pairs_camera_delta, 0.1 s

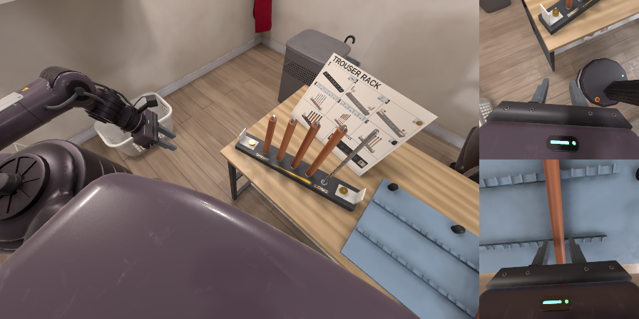R 687 413 477, 0 49 87, 73 59 -34, 37. L -227 -61 615, 49 33 81, 24 84 -49, 41. Base. Head 31 60. Camera 693, 0 -50 -87

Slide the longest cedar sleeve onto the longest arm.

R: position x=-2 y=+11 z=+19 rotation rx=-0.1 ry=-0.1 rz=+0.0 | L: position x=+0 y=+0 z=+0 | base forward=+0 left=+0 turn_left=+0.0 | head pan=-0.1 tilt=+0.0
